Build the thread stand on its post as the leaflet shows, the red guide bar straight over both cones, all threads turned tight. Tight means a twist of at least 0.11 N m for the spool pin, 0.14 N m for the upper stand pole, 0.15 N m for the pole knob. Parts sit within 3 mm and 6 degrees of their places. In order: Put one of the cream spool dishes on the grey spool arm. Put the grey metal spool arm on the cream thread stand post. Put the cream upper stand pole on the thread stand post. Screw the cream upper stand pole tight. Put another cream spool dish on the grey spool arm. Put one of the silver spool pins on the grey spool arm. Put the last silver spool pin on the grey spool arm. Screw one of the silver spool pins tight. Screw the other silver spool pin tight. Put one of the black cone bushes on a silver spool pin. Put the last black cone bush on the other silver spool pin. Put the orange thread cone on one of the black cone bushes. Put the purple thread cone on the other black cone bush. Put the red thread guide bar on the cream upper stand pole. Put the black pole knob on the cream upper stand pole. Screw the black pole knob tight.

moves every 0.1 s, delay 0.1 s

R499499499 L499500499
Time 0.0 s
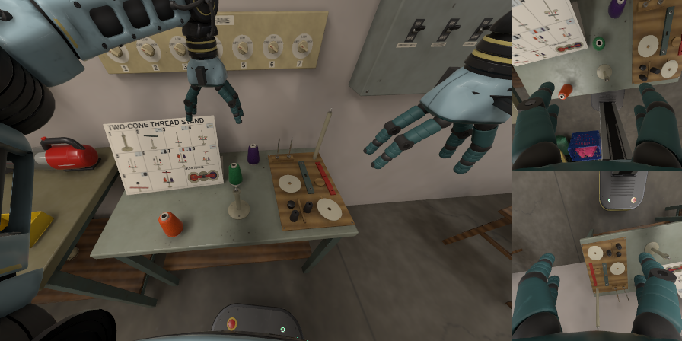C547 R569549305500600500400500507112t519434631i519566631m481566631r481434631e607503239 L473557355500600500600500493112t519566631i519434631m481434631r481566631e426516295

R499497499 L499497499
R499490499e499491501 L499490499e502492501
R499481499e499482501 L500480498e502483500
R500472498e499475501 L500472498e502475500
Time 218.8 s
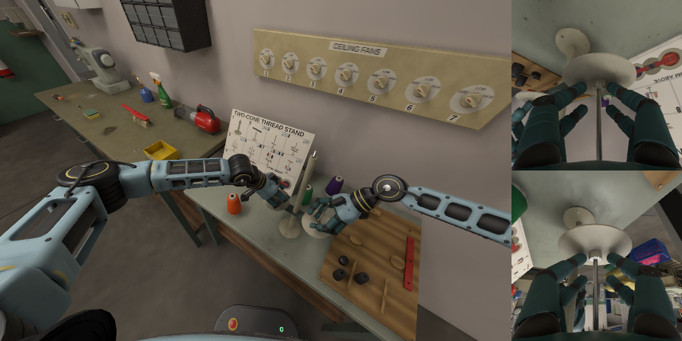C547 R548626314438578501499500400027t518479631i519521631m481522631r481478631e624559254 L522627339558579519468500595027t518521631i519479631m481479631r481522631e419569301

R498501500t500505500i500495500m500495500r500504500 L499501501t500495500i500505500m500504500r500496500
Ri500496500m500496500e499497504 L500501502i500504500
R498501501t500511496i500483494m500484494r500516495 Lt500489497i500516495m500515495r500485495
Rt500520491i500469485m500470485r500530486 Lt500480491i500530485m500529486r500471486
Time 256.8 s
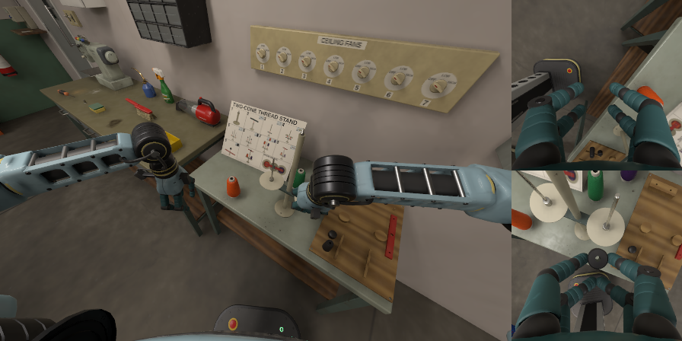C547 R535604317508593536598499479022t519482631i519521631m481506627r481493627e606551282 L445611322499600500507500600034t519525631i519475631m481475631r481525631e384551275

R453456518501511501500
R459462523501511500500
R466470529500511500500
R476482538500511500500
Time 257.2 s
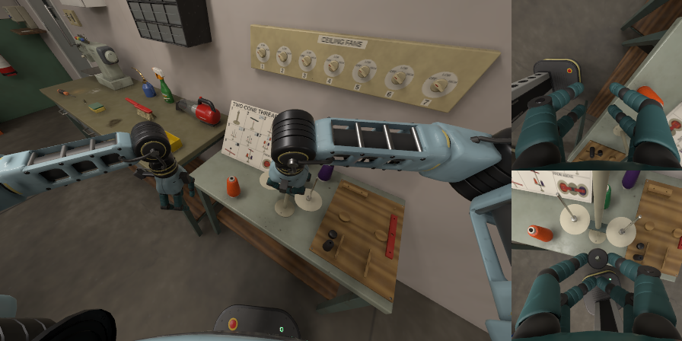C547 R519589324513593535594500466022t519482631i519521631m481506627r481493627e588543293 L445610322499600500507500600034t519525631i519475631m481475631r481525631e384551275

R485492546501511501500
R494503555502511501500
R501511560502511500500
R504518556502509500500
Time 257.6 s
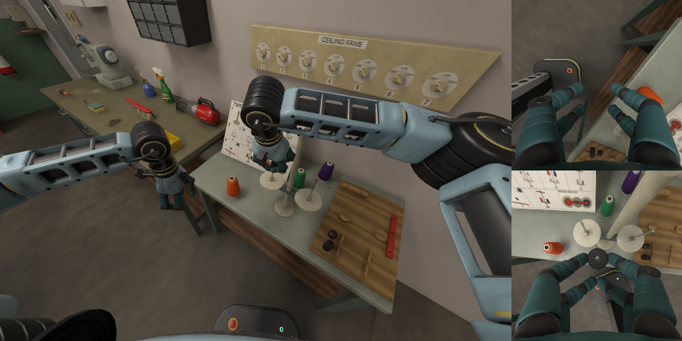C547 R512585338517593532588499453022t519482631i519521631m481506627r481493627e575541297 L445610322499600500507500600034t519525631i519475631m481475631r481525631e385551275

R505520546502507500500
R504516529502505500500
hold
hold
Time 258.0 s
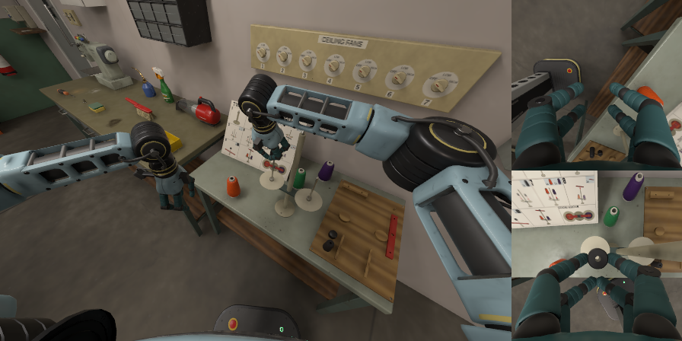C547 R512590355521593530583499444022t519482631i519521631m481506627r481493627e566543298 L445610322499600500507500600034t519525631i519475631m481475631r481525631e385551275

hold
hold
hold
hold
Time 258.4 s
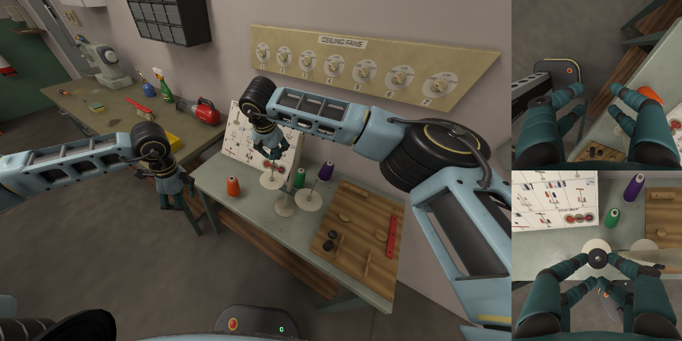C547 R513591356521593531583500444022t519482631i519521631m481506627r481493627e566544298 L445610322500600500507500600034t519525631i519475631m481475631r481525631e384551275

hold
R502499498
hold
R502499499
hold
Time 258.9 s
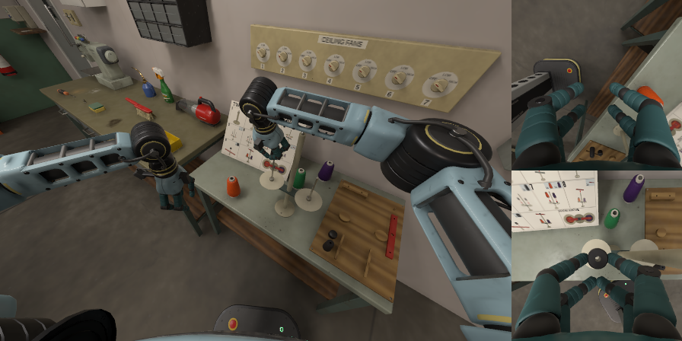C547 R513591356521593531583500444022t519482631i519521631m481506627r481493627e566544298 L445610322500600500507500600034t519525631i519475631m481475631r481525631e385551275

hold
hold
R501504500499500500500
R501509502
R501518502
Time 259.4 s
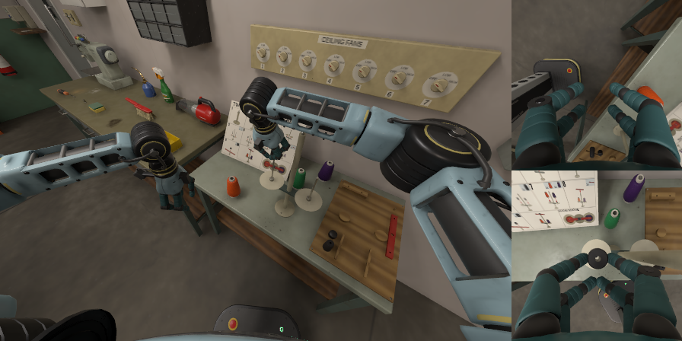C547 R513592357521593530583499444022t519482631i519521631m481506627r481493627e566544298 L445610322500600500507500600034t519525631i519475631m481475631r481525631e385551275

R501526501t500510497i500481493
R501537500
R501544499
R501548499
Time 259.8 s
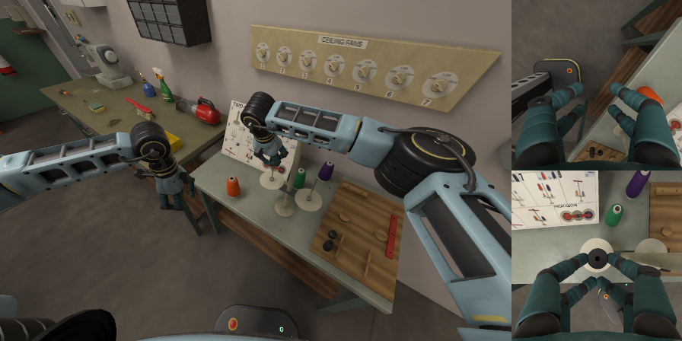C547 R513602357521593530583499444022t519482631i519520631m481506627r481493627e566548299 L445610322500600500507500600034t519525631i519475631m481475631r481525631e385551275

R502547499
R502540499
R502532499
R502521499
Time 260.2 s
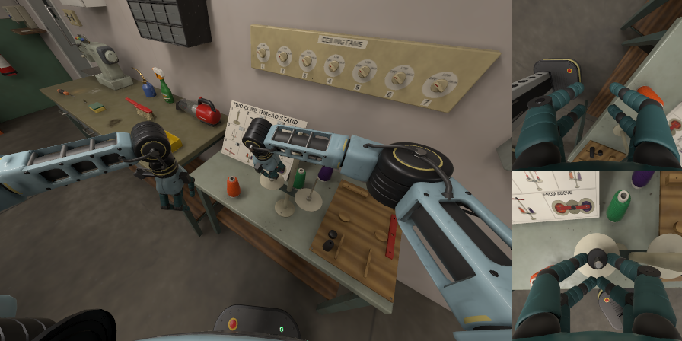C547 R513617357521593530583499444022t519482631i519520631m481506627r481493627e565555299 L445610322500600500507500600034t519525631i519475631m481475631r481525631e385551275

R501513499
hold
hold
R502501499
